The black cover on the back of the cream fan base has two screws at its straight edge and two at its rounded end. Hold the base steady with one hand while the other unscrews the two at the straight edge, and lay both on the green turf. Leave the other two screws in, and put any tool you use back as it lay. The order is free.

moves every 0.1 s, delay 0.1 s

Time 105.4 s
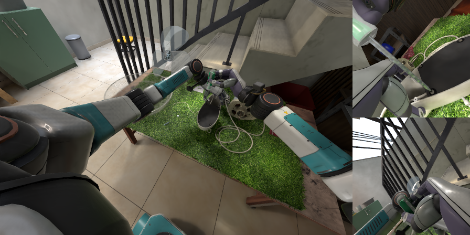C551 R536568360406517530524473593016t516530622i521561623m504560623r488558618l473559608e597570244 L552613371524597508411518542071t515494622i521404621m504412623r488414619l472412605e464575324

R501505504498477496500 L500500500
R501505504497476495500
R501505503497478495500t498526489r500498499 L501500500
R500505502498481496500
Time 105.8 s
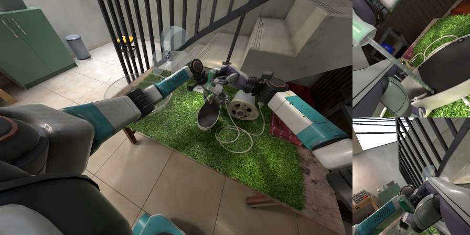C551 R536568360403524493487476596016t517530622i521561623m504560623r488558618l473559608e589560260 L552613371524597508411518542071t515494622i521404621m504412623r488414619l472412605e465574324

R498503499499488498500 L499500500
R498501498500496499500
R500501498500505500500r500499500 L500500500
R501501497500512501500e518518476
